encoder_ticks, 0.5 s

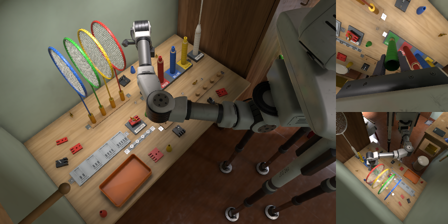R joints -5 96 86 88 84 94 96, 675 -359 216, 0 0 -100, 2 -100 0, 32. Torso joints 607. Base. Camera 574 429 1092, 0 -52 -85, -100 0 0
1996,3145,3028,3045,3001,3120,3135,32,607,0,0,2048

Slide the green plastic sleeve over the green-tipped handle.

1993,3094,3081,3058,3051,3064,3130,26,607,0,0,2048
